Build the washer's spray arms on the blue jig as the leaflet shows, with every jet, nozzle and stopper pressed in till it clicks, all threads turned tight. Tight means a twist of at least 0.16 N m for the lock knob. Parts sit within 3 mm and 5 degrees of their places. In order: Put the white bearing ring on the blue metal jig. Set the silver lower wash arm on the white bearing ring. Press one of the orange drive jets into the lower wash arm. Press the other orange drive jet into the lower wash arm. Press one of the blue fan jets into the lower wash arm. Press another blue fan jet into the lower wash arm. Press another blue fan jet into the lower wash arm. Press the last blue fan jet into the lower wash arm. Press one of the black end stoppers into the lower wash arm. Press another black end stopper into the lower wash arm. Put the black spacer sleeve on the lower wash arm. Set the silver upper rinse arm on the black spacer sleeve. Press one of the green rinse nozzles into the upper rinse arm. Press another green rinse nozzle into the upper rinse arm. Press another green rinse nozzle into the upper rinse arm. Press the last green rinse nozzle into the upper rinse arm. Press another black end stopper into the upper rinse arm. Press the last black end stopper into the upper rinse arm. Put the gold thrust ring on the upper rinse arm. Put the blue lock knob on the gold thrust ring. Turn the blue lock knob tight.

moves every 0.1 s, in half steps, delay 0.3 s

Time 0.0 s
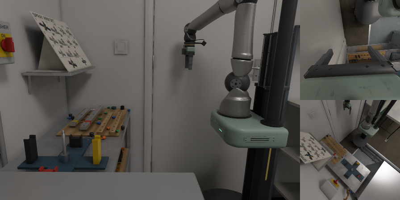C513 R563526583500600500499500400110e611441511

hold
R499500498 B500499500
R500500492 B500496500
R500500485 B500493500
R501500481 B500490500
R500500477 B500488500
R499500475 B500487500
R499500475 B500487500
R500500477 B500489500
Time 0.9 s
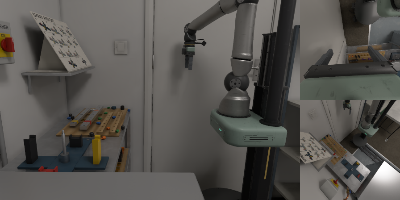C513 R563526583500600500499500400110e614441512

R501500481 B500491500
R501500487 B500495500
hold
hold
hold
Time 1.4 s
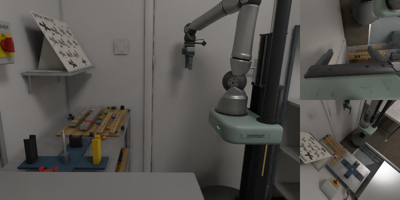C513 R563526583500600500499500400110e618441516

hold
R500502500
R500512500e500512500
R500528500e500528500
R500540500e500538500
R500550500e498540501
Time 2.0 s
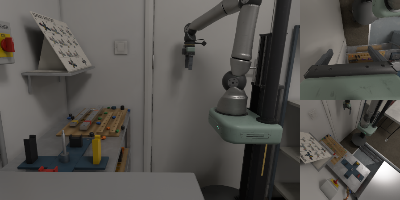C513 R563526583500600500499500400110e619441516

R500548500e498540501
R500540500e500540500
R500538500e502540499
R500540500e502540499
R500532500e501540498
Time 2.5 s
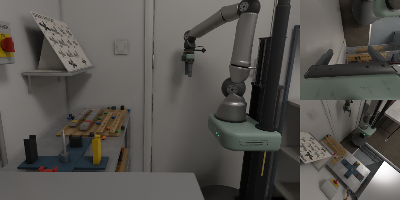C513 R563538583500600500499500400110e618450517

R500518500e503532497
hold
R500500500
hold
hold
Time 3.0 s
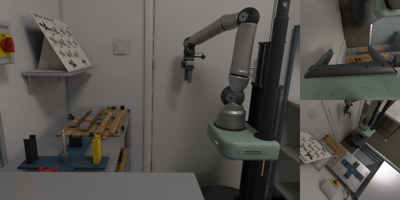C513 R563546583500600500499500400110e619461516

R496502501500502500500
R475504501499514504500
R452510501500530508500
R428514501499544511500
R407516503496556514460
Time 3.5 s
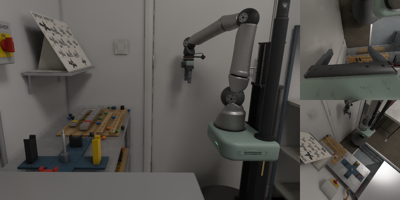C513 R562547583499600500497500400110e618461516

R391520505494566516460
R385522505493570519460
R383522504489570520465
R383522504487570520500
R383520504484570519500
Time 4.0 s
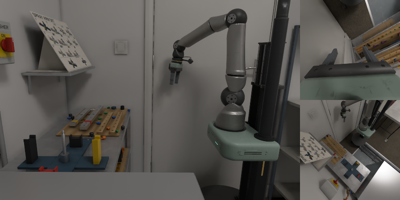C513 R538551584487599500449494414070e606461522

R383520504483570519500
R383522504481570520500
R383522504476568519500
R383522504474568520500
R383520504474566520500
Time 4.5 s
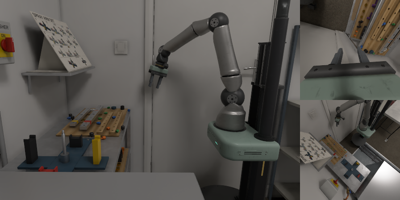C513 R506557585471596500410472467045e587464529

R383518504470564521500
R383520506469564521500
R383522506466564520500
R383520504464562518500
R383520504462560519500
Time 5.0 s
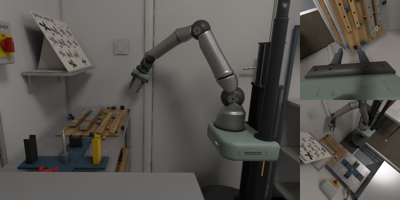C513 R473563585454589499417457535045e567473534

R383520506462560521500
R383520506460558520500
R387518504458554520500
R399518503461546517500
R416514503467538515500
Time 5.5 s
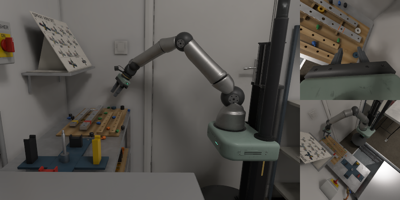C513 R444568586441581500455467583045e547487537

R437510503475530513500
R457506504482520509500
R478502502491510505500
hold
hold
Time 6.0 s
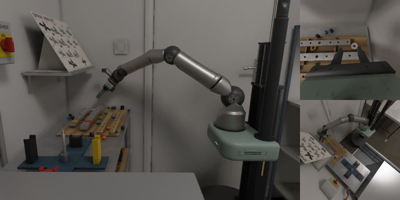C513 R419573587431572500496496600045e533505539

hold
R488514510
R476530519
R472540525
R470540525
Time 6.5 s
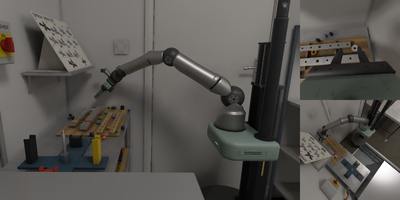C513 R416574587429571500501500600045e531507540

R468542526
R470542525
R476538519
R483536515
R490530507
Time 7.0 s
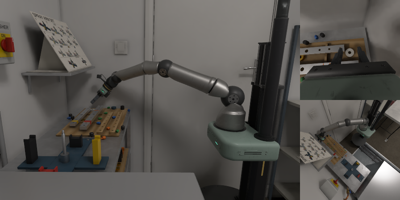C513 R409584593430571500501500600045e525523546

R496524499
R500514492
R500506485
R500502484
R499500482
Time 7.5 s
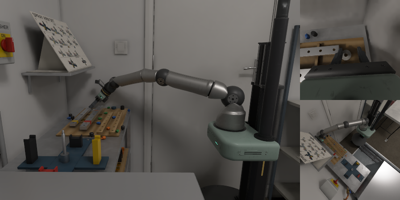C513 R405593596429571500501500600045e523536551

R499500482
R500500485
R506500498
R508498508
hold
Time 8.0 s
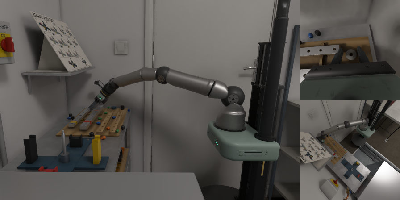C513 R404594591429571500501500600045e522533547

hold
hold
hold
R501512502
R501522502500500500460
R500518500500500500460
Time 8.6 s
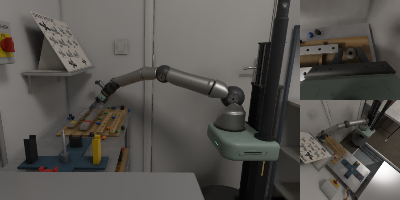C513 R406593592429571500501500600045e523531547

R500504500501500502460
R500502500500500500490
R500502500500500500490
R500502500500500500490
hold
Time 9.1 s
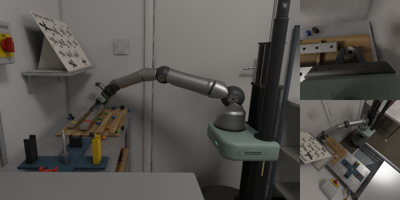C513 R406596592429570500500500600033e523532548

hold
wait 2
R500478500
R501452496
R504434478500496500500
R508438454499494498500
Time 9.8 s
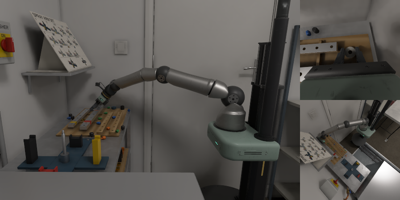C513 R406596592429570500500500600033e523532548

R511452420501490498500
R514472394501486498500
R519484381499484496500e516436437
R519486381499482496500
R518486379501482498500
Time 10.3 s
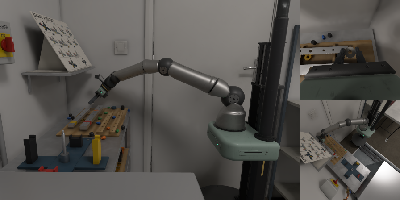C513 R407582582429571497496500600033e525518541

R519486383501484498500
R519486381499484498500
R519488383499482498500
R519488381499482498500
R519486381499484498500
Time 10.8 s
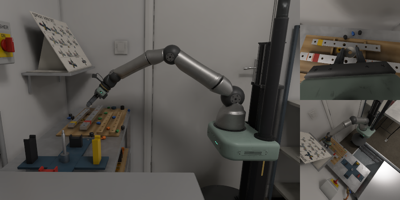C513 R413578549432572487480499598033e531503526

R519486381499484498500
R519486381500482500500
R517486381500482500500
R519488381499484498500
R518486379500484500500
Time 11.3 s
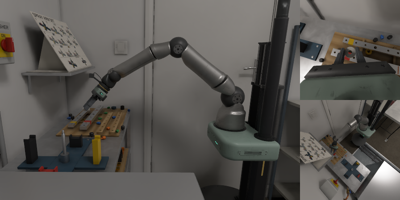C513 R418574516436573476465500594033e537495514

R519486381498484501500
R519488381498482501500
R517486381498482501500
R517486381499484502500
R519486381499484502500
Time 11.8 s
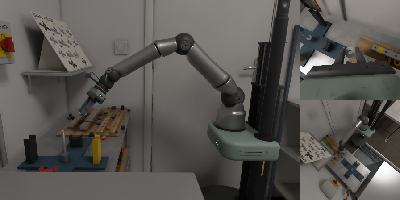C513 R423570483441573466450500587033e541491502

R519486383499484502500
R518488387499484502500
R515490398499486502500
R513490413499488502500
R510492439498492501500
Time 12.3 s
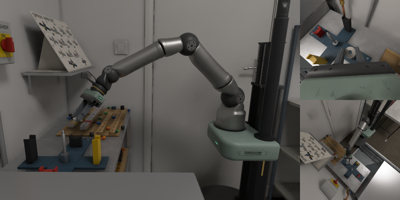C513 R428567453445572457438500578033e543492491

R507496459498494501500
R503498481
R500498494
hold
hold
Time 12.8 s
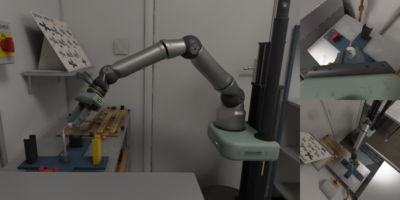C513 R432564429450571450429500571033e544495483

R485500492
R470500483
R467504480502500499500
R470504483
R481514491
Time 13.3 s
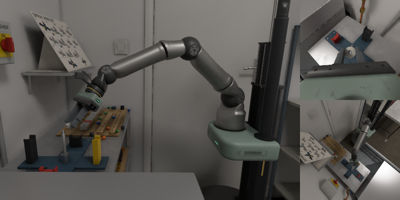C513 R430564426450570450429500571033e543497482

R491526498
R498524501
R500522500
R500528500
R500540500
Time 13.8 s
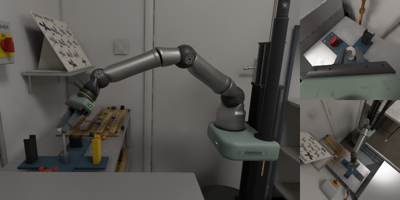C513 R424568424450571450429500571033e538505479

R500548500
R500548500
R500548500
R501546502
R500538500
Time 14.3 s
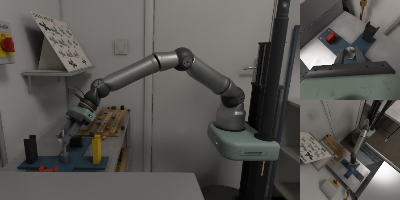C513 R424578424450571450429500571033e536508479

R500526500
R500514500
hold
hold
R500500500500500500510
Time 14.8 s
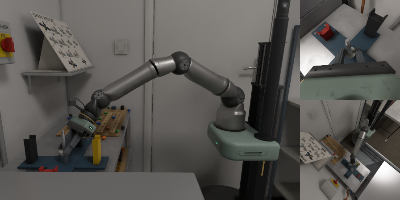C513 R424588424450571450429500571033e533512480

hold
R500500500
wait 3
R500480500
R502460499
R505450505
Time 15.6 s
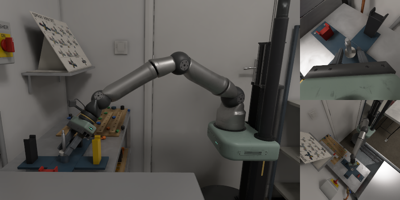C513 R424588424450571450429500571043e533512480

R511452511
R523456529
R529464546502496499500
R522478571505492503500e519456538
R510494589509488504504e508468545
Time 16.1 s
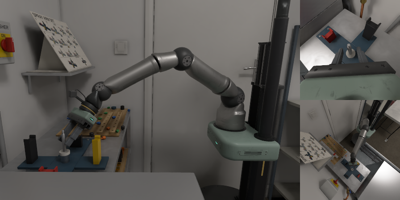C513 R426579425450570450429500571043e536507481

R501504601511486503500
R493508610512484505500
R489512611512482505500
R489512611512480505500
R491514610512480505500
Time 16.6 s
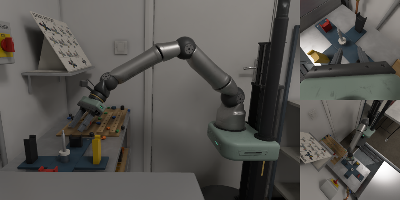C513 R430574442451572450425494566047e540496493

R491512610512482505500
R489512611512482505500
R490514613512482505500
R490514613512482505500
R490512613512480505500
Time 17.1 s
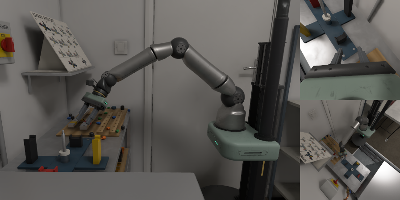C513 R427577476457575451414482548047e536496509

R489514611510480506500
R489514611510482506500
R489512611510482506500
R489512611510480506500
R491512610510480506500
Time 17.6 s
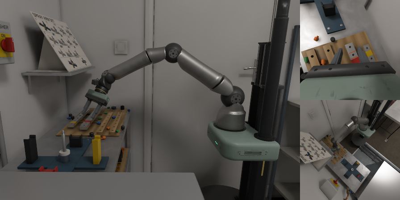C513 R424581508462579451408473529047e531503524

R490512607510482506500
R491512594510484506500
R492510577507486504500
R495506555505490503500
R498506536502494501500
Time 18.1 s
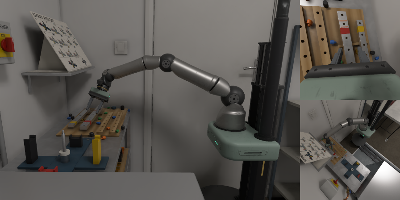C513 R422584538466581452406466509047e526517540

R499502517
hold
hold
R504512501
R509526502
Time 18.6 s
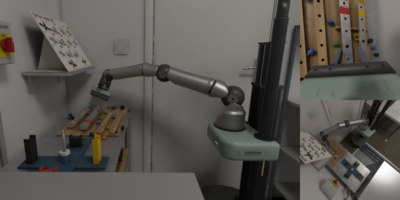C513 R420586552468582453407464500047e523530547

R504530501
R496528501
R494524500
R494516500
R496510499
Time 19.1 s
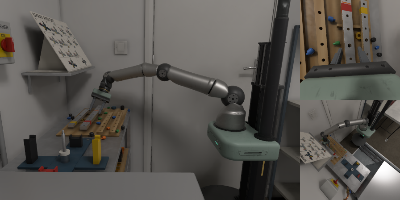C513 R421590552468582453407464500047e523529547

hold
hold
R500498500500500500460
R501500502500500500460
R501500502500500500460
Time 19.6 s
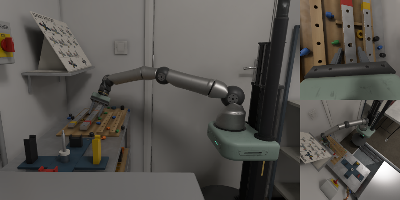C513 R420594552468582453407464500047e522533548

R500500500500500500490
R500500500500500500490
R500500500500500500490
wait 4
R500486500
R500472500
R500462500
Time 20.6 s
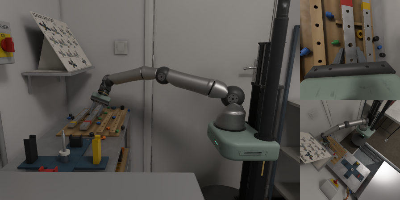C513 R420594552468582453407464500038e522533548

R500464500
R502468499
R502474499
R500486500
hold
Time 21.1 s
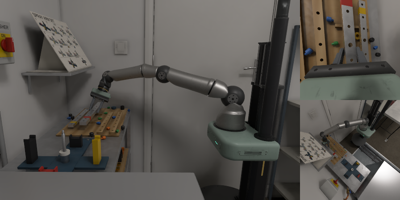C513 R420587552468583453407464500038e523531548

hold
hold
R500476500
R500456494
R505450467
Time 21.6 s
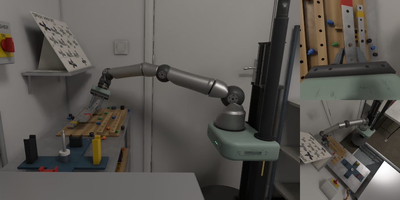C513 R420584552468583453407464500038e523530547

R509458435
R511464412
R511470406
R514470401
R513470399e519446441
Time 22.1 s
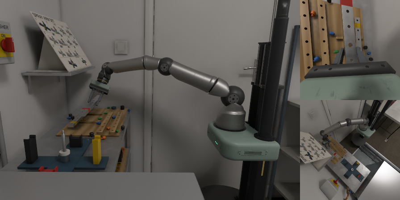C513 R421574542468582453407464500038e525520543

R511470399
R512472401
R514470401
R512470401
R511470399
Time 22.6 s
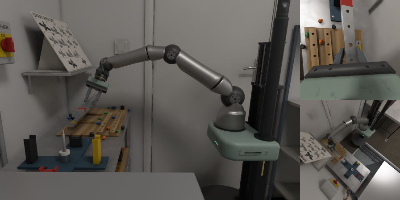C513 R425566515468583453407464500038e531503527

R514472401
R514472401
R512470401
R511470399
R512472401498500501500
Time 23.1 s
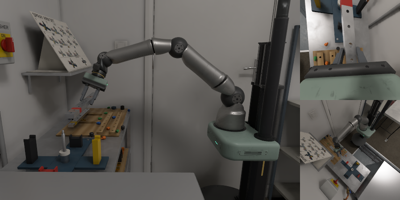C513 R428559490468583453407464500038e536495514

R510472402
R508476402
R502488402
R493500407
R483518417
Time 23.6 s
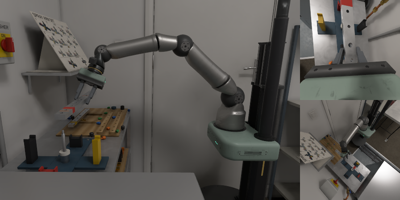C513 R431552462468582453407464501037e539493502

R474532428
R464546446
R460552461
R466546476
R476532488
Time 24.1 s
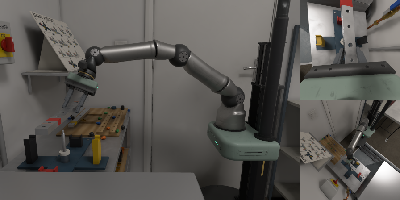C513 R428554438468582453407464500037e534504490

R489514497
R496504499
hold
R500500500
R504500499
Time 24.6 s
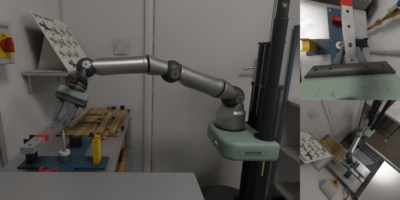C513 R421565432468582453407464500038e526522486

R516500489
R526502482499500498500
R525512485
R513522494
R506524498
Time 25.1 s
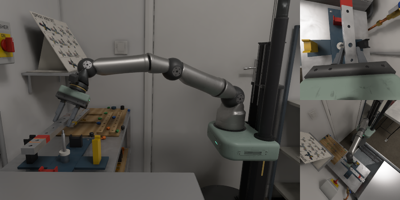C513 R422565431468582453407464500038e527519486

R502524499
R500532500
R500544500
R500548500
R500546500
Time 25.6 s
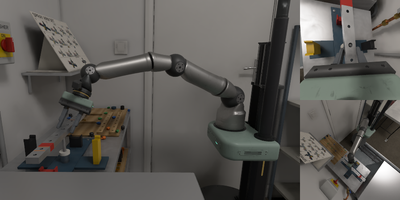C513 R426571429469582453406465500038e530515485

R500540500
R500532500
R501522502
R501514502
R500508500
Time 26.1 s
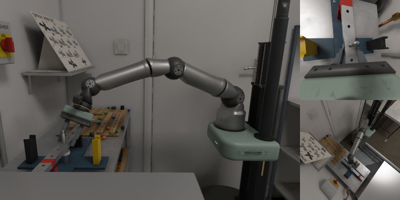C513 R426584428469582453406465500037e528518484

hold
R500500500500500500500
hold
R500502500500500500510
hold
hold
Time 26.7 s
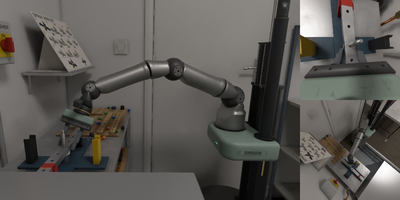C513 R425587428469582453406465500038e528519484

hold
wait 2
R500480500
R502460501
R507450504
R517452508
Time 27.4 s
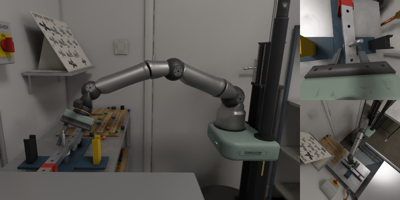C513 R425587429469582453406465500048e528519484

R533460516
R551470527503494503500
R554484545512474513500
R549498557522454525478
R538512560528442532500
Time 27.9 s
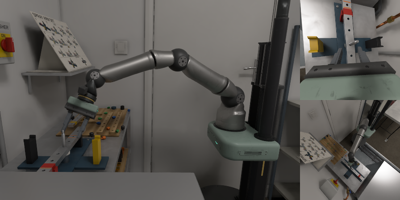C513 R431574431468582453407464500048e532509486

R527518559530438533500
R518522557530436533500
R516522556532432533500
R515524554532432533500e503490534
R513526554530434533500
